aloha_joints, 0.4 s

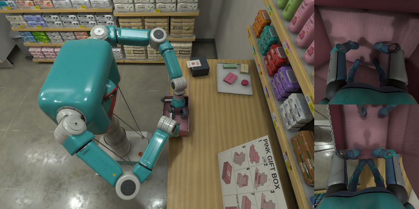R joints 50 44 -47 110 -111 83 -70, 447 -139 940, 14 32 -94, 70 -70 -13, 22, tips 0 -26 123, 23 0 122, 0 10 124, -10 0 123. L joints 82 26 -91 79 -85 53 -156, 475 1 883, 1 -32 -95, -74 63 -22, 50, tips 0 32 123, 32 0 123, 0 -32 123, -32 0 123. Torso joints 492. Base. Camera 430 -581 1891, -7 54 -84, 100 6 -5
[1.426, 0.460, -1.589, 1.382, -1.475, 0.916, -2.730, 0.40, 0.000, 0.032, 0.123, 0.032, 0.000, 0.123, 0.000, -0.032, 0.123, -0.032, 0.000, 0.123, 0.865, 0.773, -0.823, 1.912, -1.946, 1.444, -1.218, 0.18, 0.000, -0.026, 0.123, 0.023, 0.000, 0.122, 0.000, 0.010, 0.124, -0.010, 0.000, 0.123, 0.492, 0.000, 0.000, 0.000]

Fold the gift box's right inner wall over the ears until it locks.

[1.406, 0.455, -1.594, 1.370, -1.480, 0.901, -2.740, 0.41, 0.000, 0.033, 0.124, 0.032, 0.000, 0.123, 0.000, -0.032, 0.123, -0.044, 0.000, 0.126, 0.907, 0.747, -0.862, 1.897, -1.976, 1.496, -1.175, 0.30, 0.000, -0.026, 0.123, 0.026, 0.000, 0.123, 0.000, 0.024, 0.124, -0.024, 0.000, 0.123, 0.492, 0.000, 0.000, 0.000]
